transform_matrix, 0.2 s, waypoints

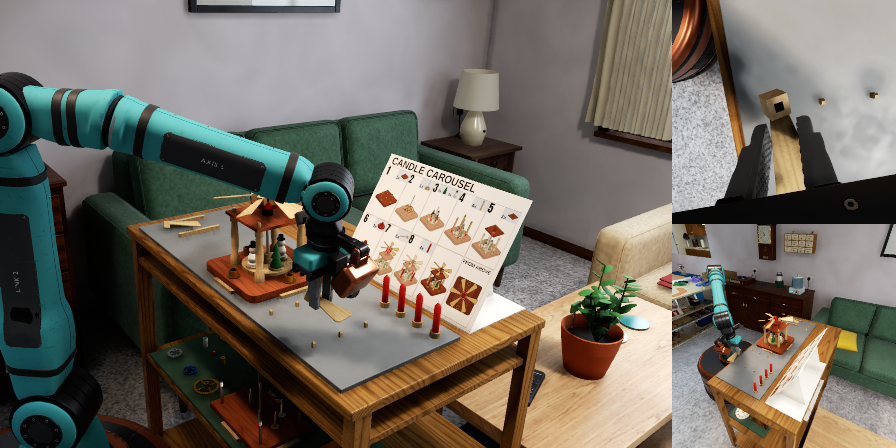R 465 -324 112, 7 13 -99, 99 9 8, 23. Base. Camera -205 -1133 675, 61 70 -36, 77 -64 4
matrix: -0.095 0.993 0.067 0.465 0.988 0.086 0.127 -0.324 0.120 0.078 -0.990 0.112; gripper: 0.023
base: 0.000 0.000 0.000

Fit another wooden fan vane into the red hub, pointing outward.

matrix: -0.336 0.929 0.156 0.488 0.938 0.315 0.147 -0.270 0.088 0.195 -0.977 0.151; gripper: 0.009
